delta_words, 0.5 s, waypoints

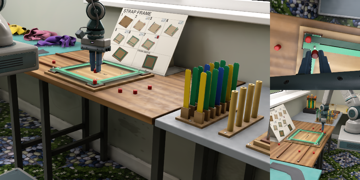R -144 345 1326, 0 100 0, -87 0 49, 15. Base. Camera 422, 1 31 95, 100 -3 0

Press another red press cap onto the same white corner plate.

R down 19 tipaway 0 close 15 B500500500
